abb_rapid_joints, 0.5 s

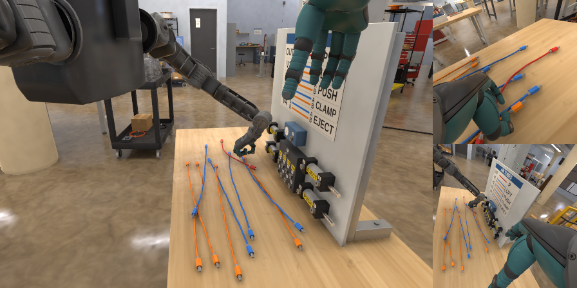R joints 107 62 -94 95 -53 75 148, 512 -244 513, -17 7 -98, 39 92 0, 96, tips 15 -12 123, 21 106 124, 4 106 125, -13 107 122. L joints 15 58 -42 79 -122 91 28, 344 537 32, 17 30 -94, 97 14 22, 8, tips 18 -31 106, 18 -64 108, 6 -43 74, -10 -40 66. Torso joints 570. Base. Camera 478 -629 575, -22 90 -38, 97 24 0
T_ROB_R: MoveAbsJ [107.1,62.2,-93.9,94.6,-52.9,74.6,148.1], vmax, fine, tool0;
T_ROB_R: g_MoveTo 96.0;
T_ROB_R: Set_thumb [15.0,-12.1,123.1];
T_ROB_R: Set_index [21.1,105.7,124.2];
T_ROB_R: Set_middle [4.0,106.3,125.3];
T_ROB_R: Set_ring [-12.5,106.7,121.6];
T_ROB_L: MoveAbsJ [14.8,58.3,-42.2,78.6,-122.0,91.0,27.6], vmax, fine, tool0;
T_ROB_L: g_MoveTo 8.2;
T_ROB_L: Set_thumb [17.7,-30.5,105.9];
T_ROB_L: Set_index [17.6,-64.0,107.9];
T_ROB_L: Set_middle [6.4,-43.4,74.0];
T_ROB_L: Set_ring [-9.8,-40.1,66.1];
Set_torso [569.8];
Set_base [0.0,0.0,0.0];

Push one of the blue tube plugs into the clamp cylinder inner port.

T_ROB_R: Set_thumb [14.9,-12.0,123.1];
T_ROB_L: MoveAbsJ [15.7,55.6,-43.0,70.8,-122.9,87.7,24.4], vmax, fine, tool0;
T_ROB_L: g_MoveTo 8.4;
T_ROB_L: Set_thumb [17.7,-30.4,105.9];
T_ROB_L: Set_index [18.0,-64.2,107.5];
T_ROB_L: Set_middle [6.4,-43.4,74.2];
T_ROB_L: Set_ring [-9.8,-40.0,66.2];
